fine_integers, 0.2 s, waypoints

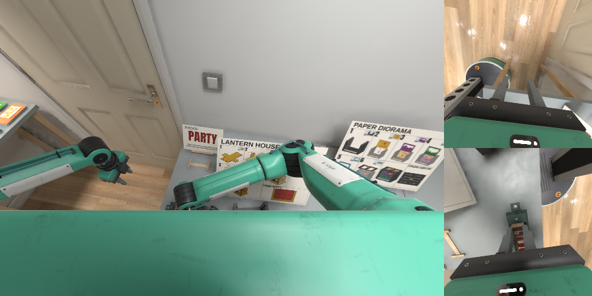R 280 117 68, 1 1 -100, -99 16 -1, 21. L 397 403 143, -1 0 -100, 98 -18 -1, 42. Base. Head 0 58. Camera 123 3 812, 53 0 -85, 0 -100 0
28004,11678,6758,-20241,23866,4,2075,39730,40276,14283,-24078,-20091,69,4182,0,0,0,13,10117

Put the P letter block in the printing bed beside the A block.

28096,11967,6884,-20239,23868,4,1175,39730,40262,14289,-24075,-20088,63,4182,8,-10,2,20,10117
